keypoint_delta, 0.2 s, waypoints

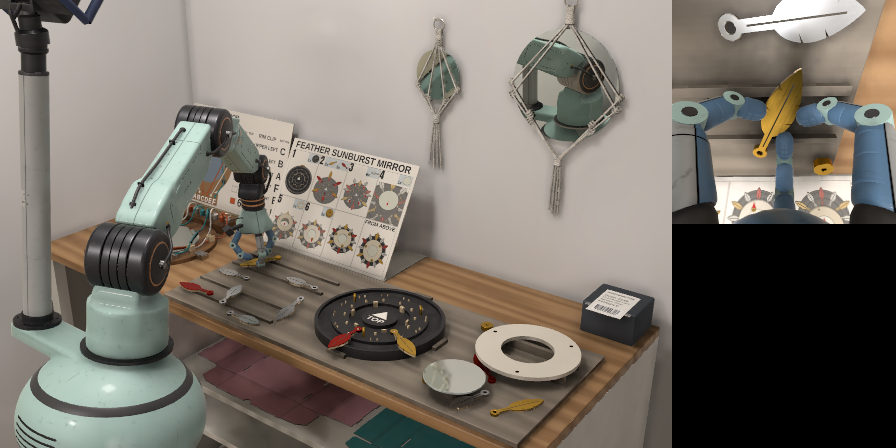R -219 925 2002, 1 100 0, -33 0 94, 30, tips 0 -27 133, 16 12 132, -18 11 131. Base. Camera 950, -1 38 92, 100 2 0

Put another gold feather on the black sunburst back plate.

R501478499495500513505500486t500508496i499492498m503494497 B500500500
